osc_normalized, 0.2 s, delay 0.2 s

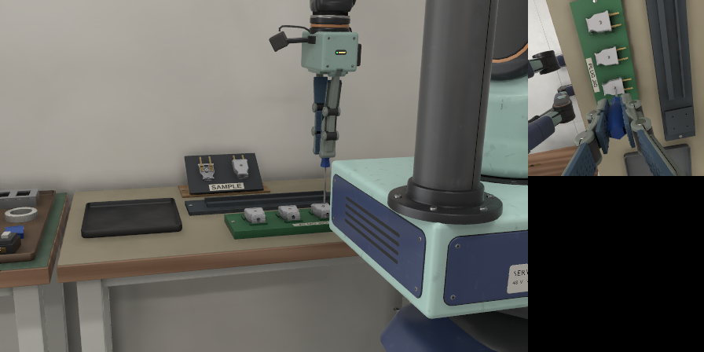R 420 52 990, 1 1 -100, 100 5 1, 16. Base. Camera -486 393 1179, 94 -24 -25, -25 -97 1

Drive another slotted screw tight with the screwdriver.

[0.000, -0.003, -0.010, 0.000, 0.000, 0.017, 1.00, 0.000, 0.000, 0.000]
